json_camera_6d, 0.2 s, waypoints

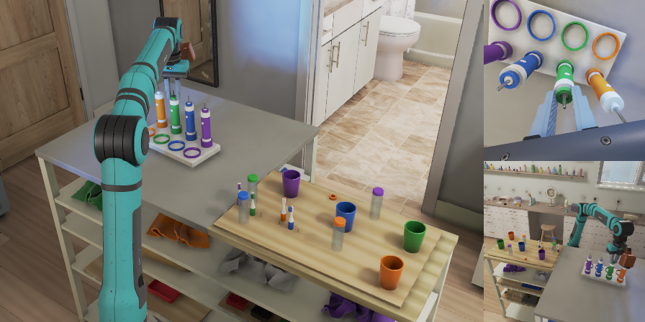R -230 -224 1824, 1 84 54, -99 -8 14, 21. Base. Camera 1856, -1 -84 -55
{"arm": {"position": [-0.230, -0.224, 1.824], "rotation": [-0.165, 0.537, -0.828, -0.986, -0.081, 0.144], "gripper": 0.021}, "base": [0.000, 0.000, 0.000]}

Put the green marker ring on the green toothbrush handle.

{"arm": {"position": [-0.231, -0.221, 1.826], "rotation": [-0.163, 0.539, -0.826, -0.987, -0.081, 0.142], "gripper": 0.015}, "base": [0.000, 0.001, 0.000]}
